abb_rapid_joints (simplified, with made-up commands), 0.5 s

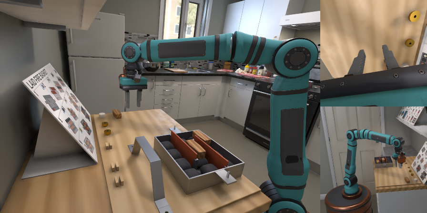R joints 27 8 89 0 83 44, 671 -303 113, 0 1 -100, 94 33 0, 41. Camera 716 420 355, -22 -92 -32, -98 20 7
MoveAbsJ [26.5,8.2,88.9,0.4,83.1,44.2], v10, fine, tool0;
g_MoveTo 40.7;

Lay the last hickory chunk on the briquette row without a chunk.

MoveAbsJ [31.5,20.4,77.5,0.1,81.9,37.9], v300, fine, tool0;
